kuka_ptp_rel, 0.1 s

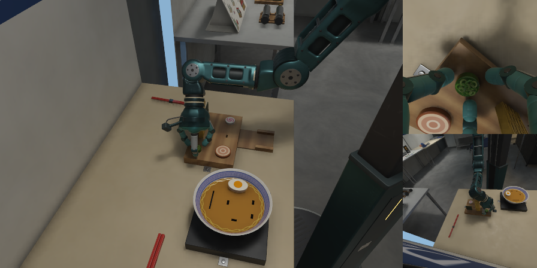R joints -54 22 68 40 -95 84, 265 376 47, 0 0 -100, 88 -47 0, 43, tips 0 -30 152, 26 15 152, -26 15 153. Torso joints 829. Base. Camera -349 635 729, 66 -30 -69, -43 -90 -2

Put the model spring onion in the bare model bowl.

GRIP(43.0)
